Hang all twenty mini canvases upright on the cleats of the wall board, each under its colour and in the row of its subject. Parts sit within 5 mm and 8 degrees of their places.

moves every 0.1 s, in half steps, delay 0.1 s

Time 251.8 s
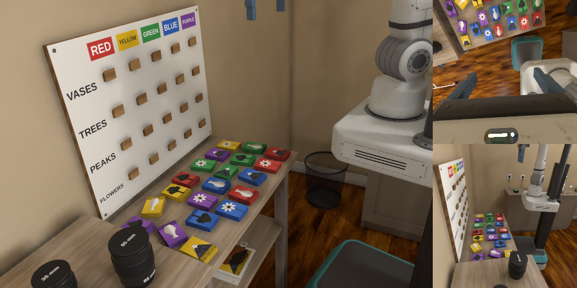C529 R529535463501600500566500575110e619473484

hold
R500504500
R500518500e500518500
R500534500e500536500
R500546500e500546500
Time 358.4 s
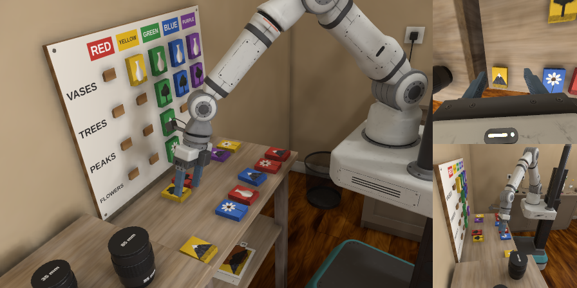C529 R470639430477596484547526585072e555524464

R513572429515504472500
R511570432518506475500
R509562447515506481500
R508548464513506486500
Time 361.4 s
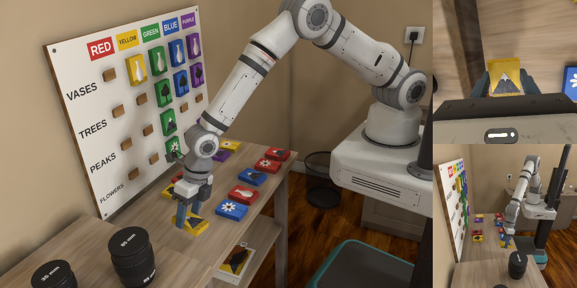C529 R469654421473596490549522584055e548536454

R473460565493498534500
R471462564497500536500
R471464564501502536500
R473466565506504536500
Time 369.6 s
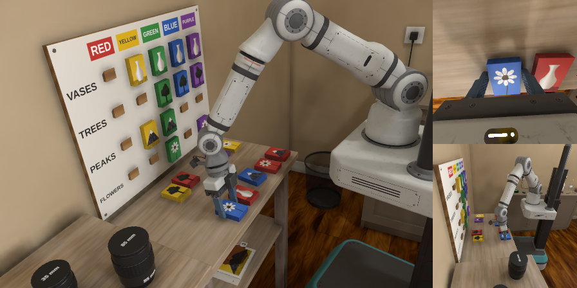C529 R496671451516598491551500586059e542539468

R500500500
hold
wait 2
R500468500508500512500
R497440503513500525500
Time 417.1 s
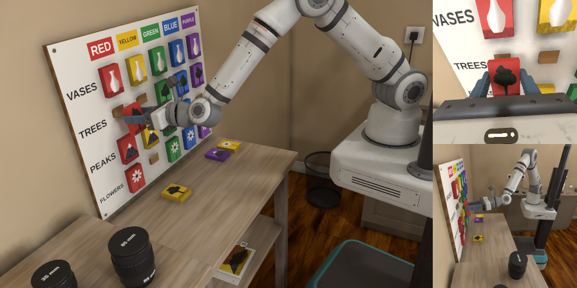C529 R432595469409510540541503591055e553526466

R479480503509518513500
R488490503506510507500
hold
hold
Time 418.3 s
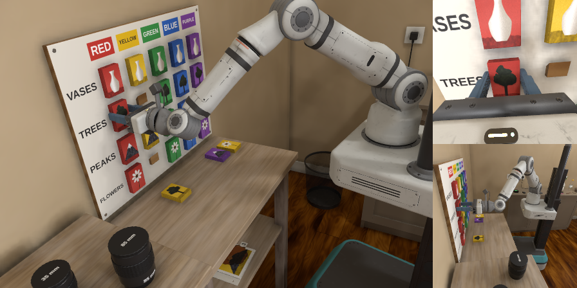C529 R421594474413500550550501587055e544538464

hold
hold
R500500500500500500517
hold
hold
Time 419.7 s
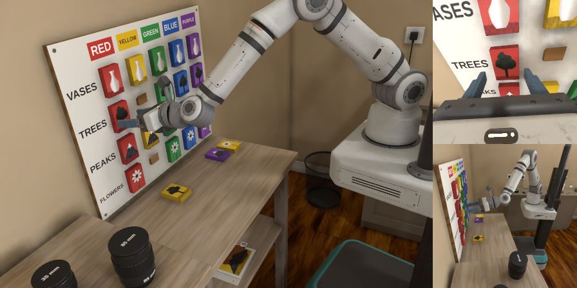C529 R430598468411522539541505591072e552528465

R520544496477478478500
R516546499477480478500
R516548503475484478500
R516550503476486476500
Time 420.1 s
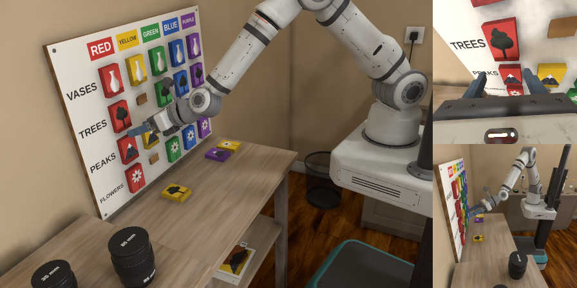C529 R434608468411540520529516595072e555523470

R516550503477486474500
R515550505478488472500
R515550505478490470500
R515550505479492469500
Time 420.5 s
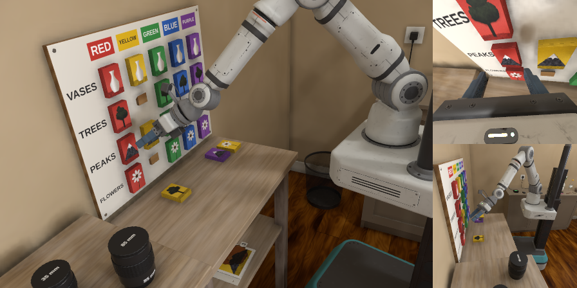C529 R438618469419559504524527593072e555523475

R515552507481494469500
R515552507484494468500
R515550507484496467500
R517552510488498464500
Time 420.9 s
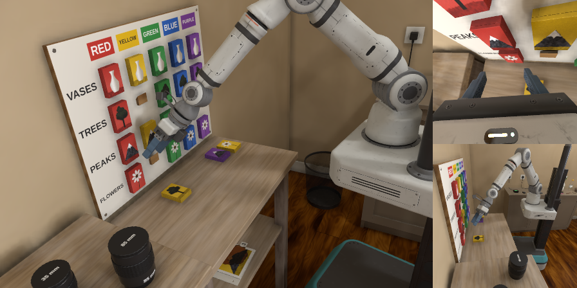C529 R441629470435576491527534590072e551525480

R517552510491500463500
R517552510492500464500
R517552512497502463500
R517550512501502463500
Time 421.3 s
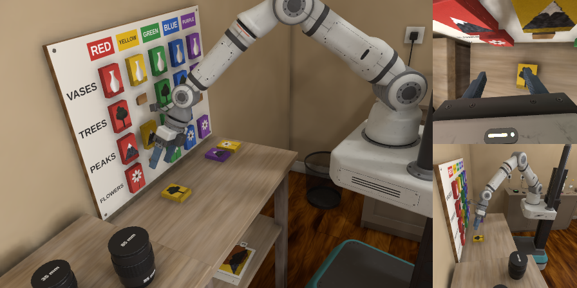C529 R445640472458589486536531588072e545532483

R516550514503504464500
R516550514505506465500
R516548514509506465500
R514546513513506466500
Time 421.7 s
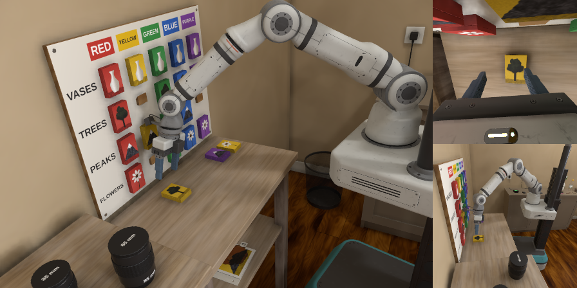C529 R448650475479597489544519588072e538543484

R510538511514506474500
R509528509513506482500
R505514504
hold
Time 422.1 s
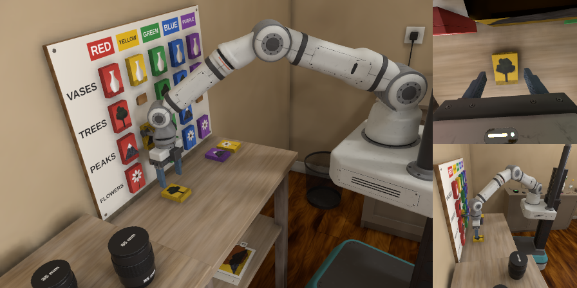C529 R450659477500600500551500586072e532554482

R500498500500500500500
hold
hold
R501530498
R501558498
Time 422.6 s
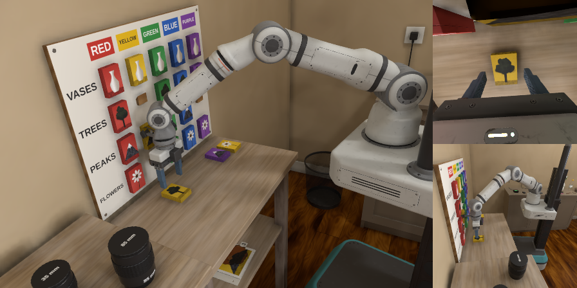C529 R450659478500600500551500586072e531555482

R499562497
R498542499500500500482
R502524501
R502512501
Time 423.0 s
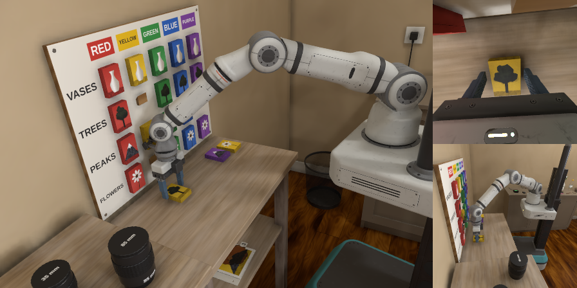C529 R450669477501600500551500586072e529562481

hold
R500500500
hold
hold
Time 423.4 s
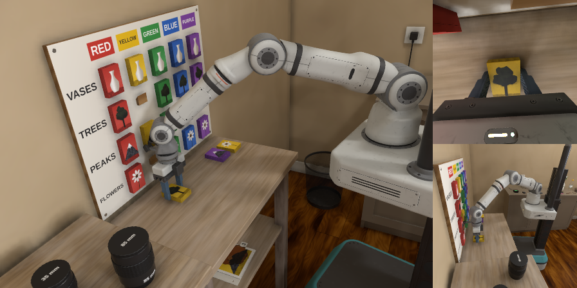C529 R450671477500600500551500586056e529563481

hold
hold
R500468500506500511500
R497438501511500525500
R496424498503496532500
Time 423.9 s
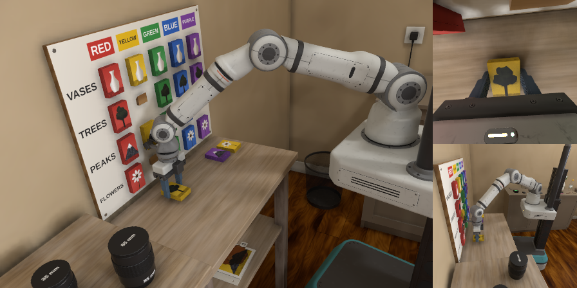C529 R450667477495600502551500586055e530560481

R494434499491494533500
R491438505489494534500
R491436505491494535500
R492436503494494537500
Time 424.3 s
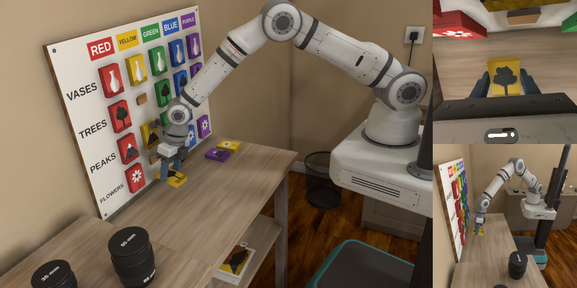C529 R449653478470595498545517588055e538542482

R490438507498496539500
R491436509502498538500
R491434509507498538500
R491434509509500537500
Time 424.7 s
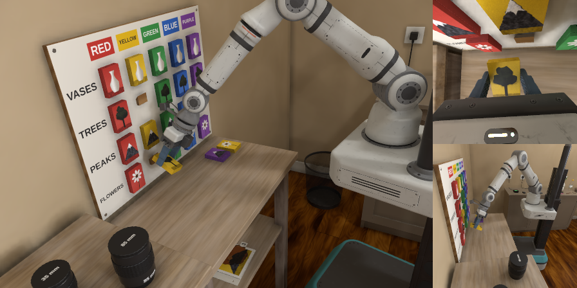C529 R447640479445583496537528589055e547530484

R493436510511502538500
R492438512515504535500
R494438513517506534500
R494438513520506533500
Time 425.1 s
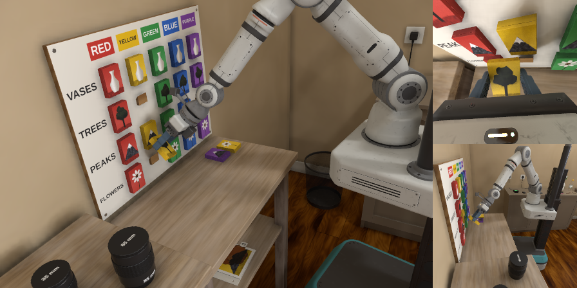C529 R445626481425565504530529591055e554522483

R494438513521508531500
R493440515522510530500
R493442515523510530500
R496442514524512529500
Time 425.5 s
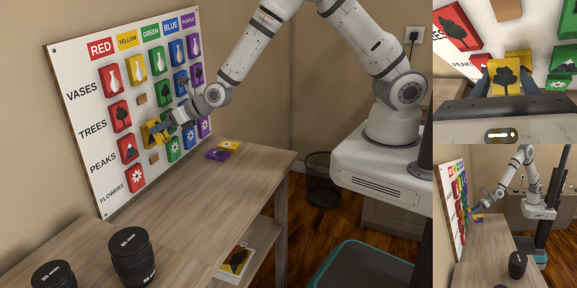C529 R444615484414548516529523593055e558519480

R496442514525514527500
R496444514526516525500
R495446515525518522500
R494448517525520522500
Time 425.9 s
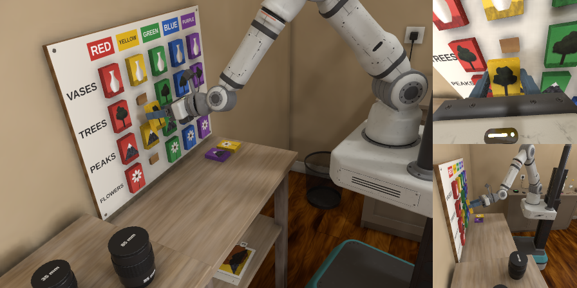C529 R443603487408525531535511593055e559519477

R493450516525520522500
R492460514520518520500
R492474512514514513500
R495486506507508508500
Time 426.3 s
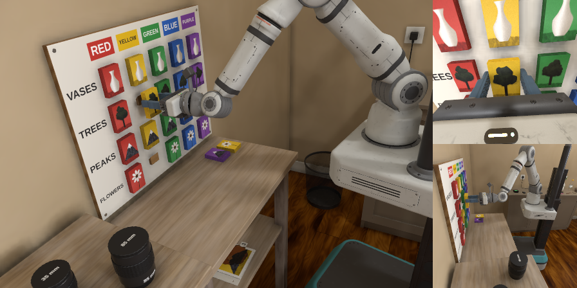C529 R441593491412505547547502588055e556522474

hold
hold
hold
R484500510
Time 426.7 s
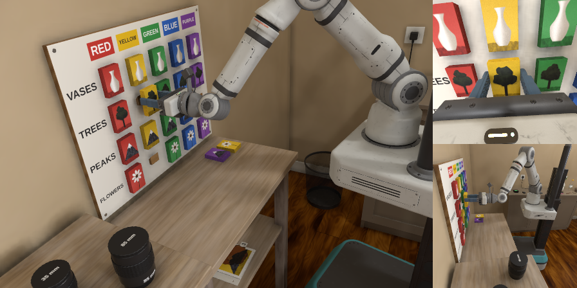C529 R440591491413501550550501587055e554523473

R469500519
R467502520
R476504513
R488514508
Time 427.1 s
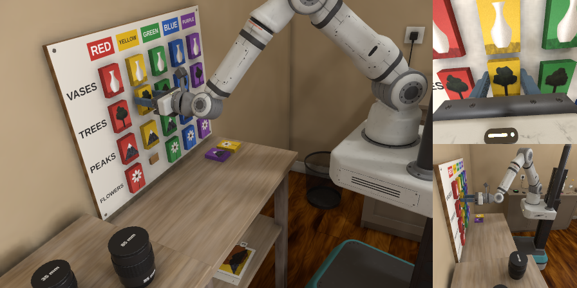C529 R435591495413501550550501587055e552525475

R494524504498500499500
R497520501
hold
hold
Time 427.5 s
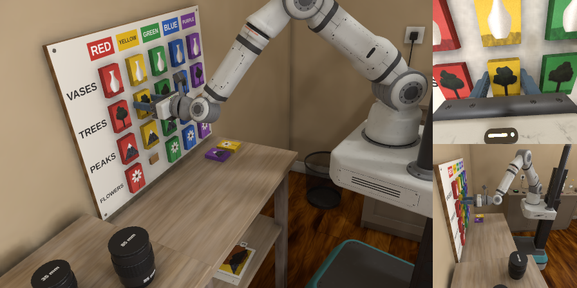C529 R433595496413501550550501587055e549528475

R500500500500500500517
hold
hold
hold
